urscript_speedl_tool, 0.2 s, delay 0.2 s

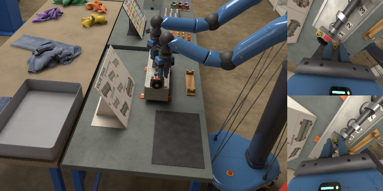R 98 865 1448, 0 100 -1, 74 0 68, 23. L 139 864 1243, 0 100 0, 92 0 39, 23. Base. Camera 1057, 2 63 78, 100 -4 0

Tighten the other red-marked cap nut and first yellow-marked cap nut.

speedl(in_tool([0.000, 0.000, 0.000, 0.00, 0.00, 0.00]), a=5) # right
rq_move(234) # right
speedl(in_tool([0.000, 0.000, -0.003, 0.00, 0.00, 0.00]), a=5) # left
rq_move(234) # left
set_base([0.000, 0.000, 0.00])
